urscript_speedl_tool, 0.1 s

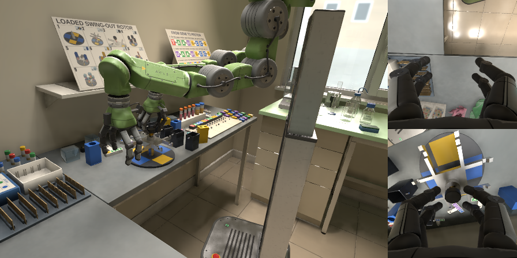R -162 387 996, -12 98 13, -77 -1 -64, 43, tips 18 -29 147, 18 30 147, -18 29 147, -18 -29 146. L -198 341 656, 0 100 0, 82 0 -57, 87, tips 18 52 147, 18 -51 146, -18 -51 147, -18 51 147. Base. Camera 527, 2 35 94, 100 -7 0

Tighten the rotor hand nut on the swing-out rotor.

speedl(in_tool([0.009, -0.002, 0.006, 0.02, 0.50, 0.00]), a=5) # right
rq_move(168) # right
set_thumb([0.000, 0.000, 0.000]) # right
set_index([0.000, 0.000, 0.000]) # right
set_middle([0.000, 0.000, 0.000]) # right
set_ring([0.000, 0.000, 0.000]) # right
speedl(in_tool([0.000, 0.000, 0.000, 0.00, 0.00, 0.00]), a=5) # left
rq_move(78) # left
set_thumb([0.000, 0.000, 0.000]) # left
set_index([0.000, 0.000, 0.000]) # left
set_middle([0.000, 0.000, 0.000]) # left
set_ring([0.000, 0.000, 0.000]) # left
set_base([0.000, 0.000, 0.00])
